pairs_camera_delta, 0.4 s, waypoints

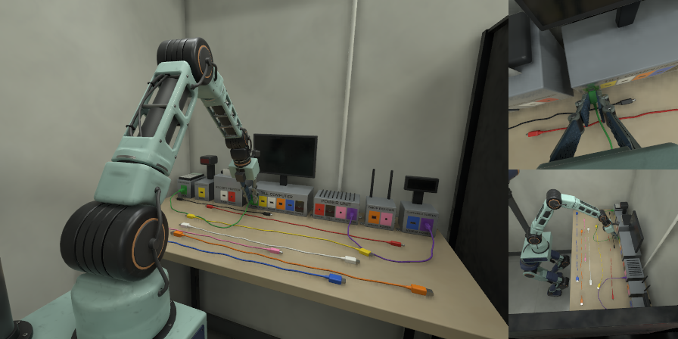R -10 114 1012, 17 78 61, 92 9 -37, 17. Base. Camera 363, 2 -98 -19

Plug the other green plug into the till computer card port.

position x=+7 y=-5 z=+15 rotation rx=+2.0 ry=+0.2 rz=-0.9 grip=-17 | base forward=+0 left=+0 turn_left=+0.0
